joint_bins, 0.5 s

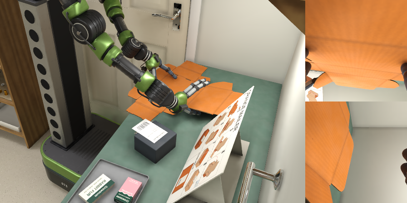R joints -7 29 33 49 -43 -89, 680 17 97, 48 87 -14, -1 17 99, 126, tips 0 -78 145, 12 74 147, -12 74 147. L joints -34 -16 84 -61 -66 -18, 450 130 19, 72 -12 -68, 12 99 -5, 126, tips 0 76 145, 12 -75 146, -12 -74 147. Torso joints 745. Base. Camera 1040 -990 908, -40 67 -62, 85 52 2

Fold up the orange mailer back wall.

122 85 226 89 102 175 255 128 130 129 128 128 128 128 128 128 128 128 128 128 128 128 238 128 128 128 128 129 128 128 128 128 128 128 128 128
